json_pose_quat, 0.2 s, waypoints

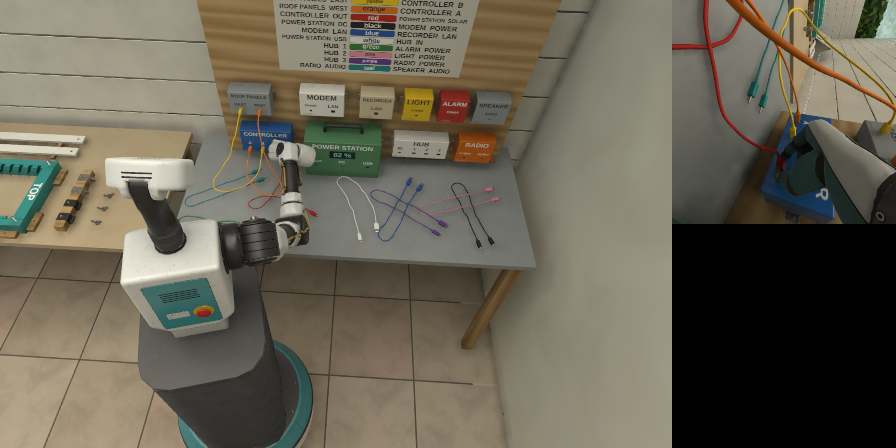R 683 -305 903, 76 -20 -62, 26 97 0, 0, tips 15 35 124, 16 56 126, 6 45 63, -10 43 56, -22 41 51. Base. Camera -631 -230 2168, 59 -13 -80, -20 -98 1
{"arm": {"position": [0.683, -0.305, 0.903], "rotation": [0.432, 0.118, 0.893, -0.057], "gripper": 0.000, "thumb": [0.015, 0.035, 0.124], "index": [0.016, 0.056, 0.126], "middle": [0.006, 0.045, 0.063], "ring": [-0.010, 0.043, 0.056], "little": [-0.022, 0.041, 0.051]}, "base": [0.000, 0.000, 0.000]}

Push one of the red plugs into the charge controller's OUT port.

{"arm": {"position": [0.687, -0.306, 0.902], "rotation": [0.432, 0.110, 0.894, -0.053], "thumb": [0.019, 0.066, 0.110], "index": [0.022, 0.025, 0.110], "ring": [-0.010, 0.043, 0.055], "little": [-0.021, 0.041, 0.051]}}
